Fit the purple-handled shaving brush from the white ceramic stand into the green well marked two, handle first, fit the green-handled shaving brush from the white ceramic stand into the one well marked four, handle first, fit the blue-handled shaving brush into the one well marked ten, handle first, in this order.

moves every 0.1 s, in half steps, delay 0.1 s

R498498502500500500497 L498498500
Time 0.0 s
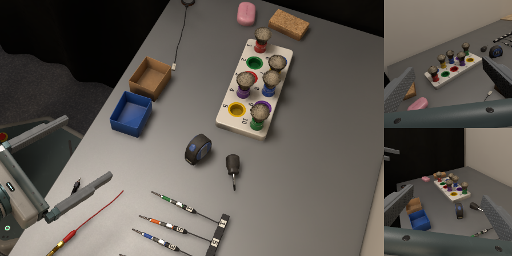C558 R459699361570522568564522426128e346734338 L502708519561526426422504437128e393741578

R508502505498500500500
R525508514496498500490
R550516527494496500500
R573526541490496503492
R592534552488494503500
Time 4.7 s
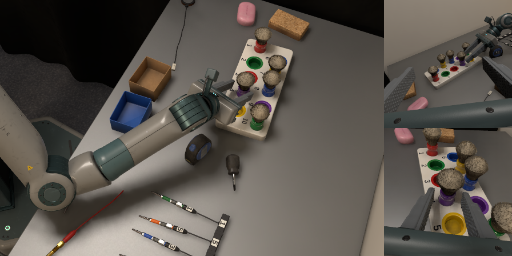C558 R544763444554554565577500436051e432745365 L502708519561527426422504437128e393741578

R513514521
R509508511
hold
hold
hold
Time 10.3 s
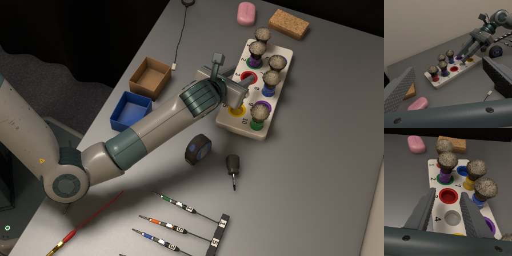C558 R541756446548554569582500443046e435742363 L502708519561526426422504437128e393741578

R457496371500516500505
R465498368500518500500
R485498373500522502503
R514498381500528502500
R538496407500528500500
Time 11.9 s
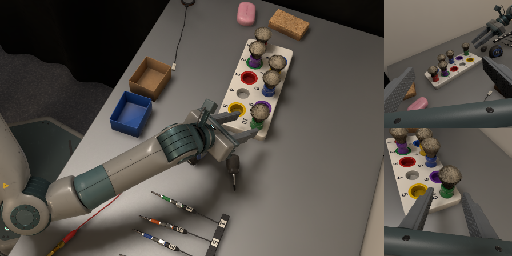C558 R545757412563555554565500424054e424740349 L502708519561527426422504437128e393741578

R545538543e538518558
R543538539
R534530534
R521518521
R511508513
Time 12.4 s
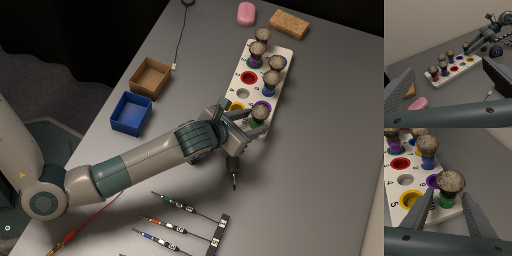C558 R554765420563555555565500424054e431742359 L502708519561527426422504437128e393741578

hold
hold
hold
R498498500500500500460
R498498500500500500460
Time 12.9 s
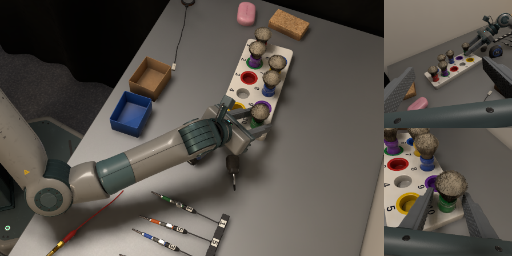C558 R555765421563555554565500424049e431742360 L502708519561527426422504437128e393741578

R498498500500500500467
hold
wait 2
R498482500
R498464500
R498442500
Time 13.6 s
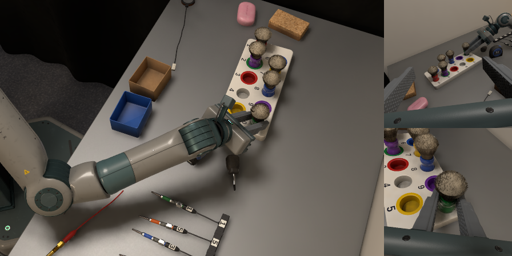C558 R555764421563555554565500424031e432742359 L502708519561527426422504437128e393741578

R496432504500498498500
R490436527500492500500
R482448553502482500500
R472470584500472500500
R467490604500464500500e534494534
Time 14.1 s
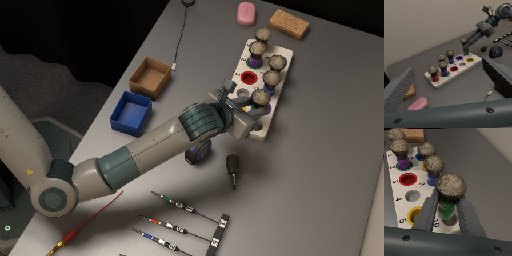C558 R553752428559555559571500429032e436739358 L502708519561526426422504437128e393741578

R461506611500462500500e533500542
R463514603500464500500e529502544
R473522572500474500500
R483528541
R491522517
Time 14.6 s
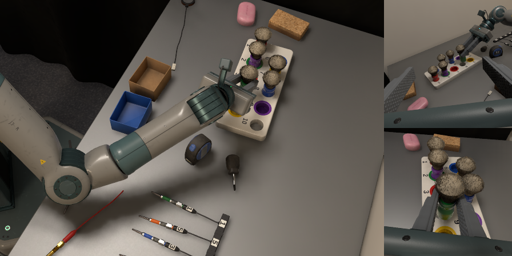C558 R547756446544555571585500447032e441739366 L502708519561526426422504437128e393741578

R496512504500498500500
R498502500
hold
hold
R498494500504500498500
R498492500508500493500
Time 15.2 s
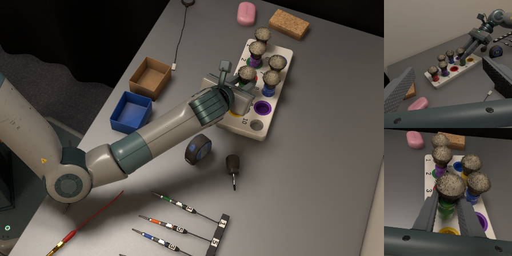C558 R546758447544555571585500448032e440740366 L502708519561526426422504437128e393741578

R498490502513500491500
R500488504517500489500
R500488504515500489500
R500490502513500491500
hold
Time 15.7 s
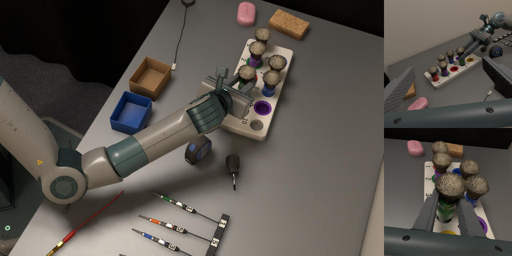C558 R547756447547545576585500448032e437743367 L502708519561526426422504437128e393741578

hold
hold
hold
R498508500
R498518500
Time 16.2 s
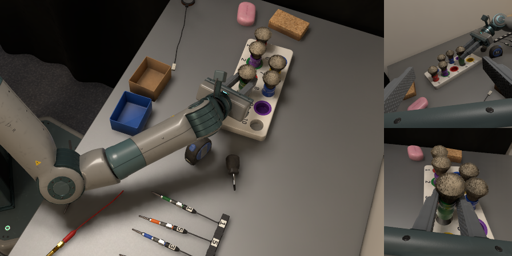C558 R547756447547543577585500448032e436743367 L502708519561526426422504437128e393741578

R496528500
R496530500
R498530500
R498534502498500502500
R502522504
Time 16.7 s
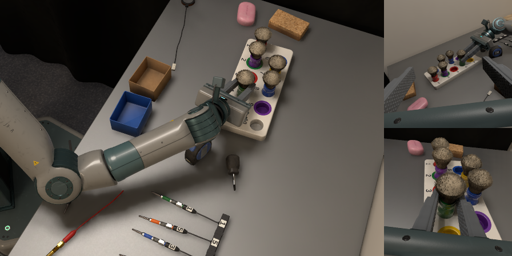C558 R547763447547543577585500448032e435744368 L502708519561526426422504437128e393741578

hold
R498500502
hold
hold
hold
R498500504500500498512
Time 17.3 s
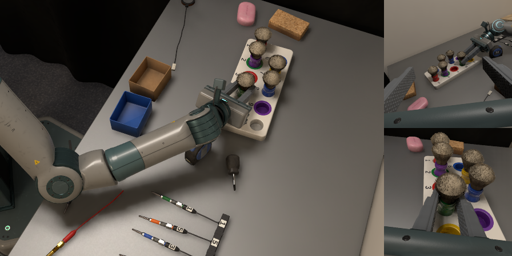C558 R547764447547544577585500448032e435744368 L502708519562526426422504437128e393741578

hold
hold
hold
R493492492
R485486479
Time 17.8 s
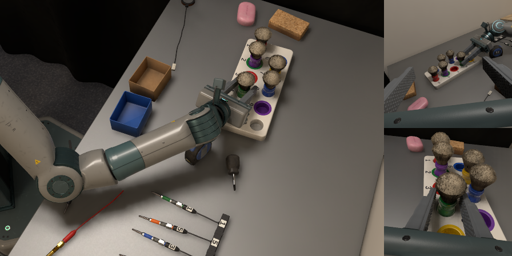C558 R547764448547543577585500448044e435745368 L502708519561526426422504437128e393741578

R475476462
R466466444
R473460432498494502500
R489458433496484502500e521462456
R520466444492474505500e563448482
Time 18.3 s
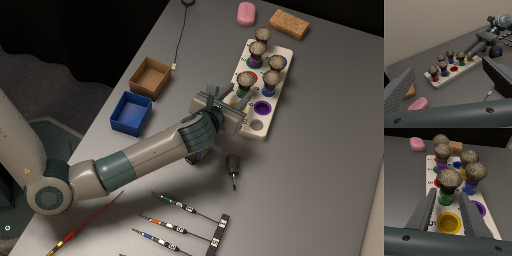C558 R542758436545544578587500450044e432741358 L501708519561526426422504437128e393741578

R550480469490466505500
R570492493488464505500
R579498507488464505500
R569500513490468503500
R553498510492476503500
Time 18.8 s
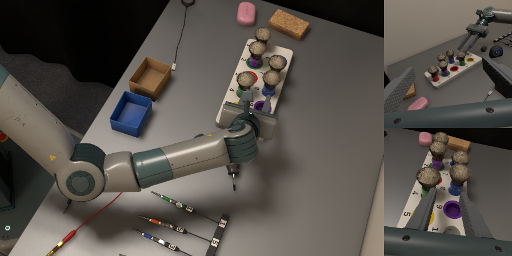C558 R556756433523551583596500474044e456726366 L502708519561527426422504437128e393741578

R531500508494486500500
R514498503496494500500
hold
hold
L498498500
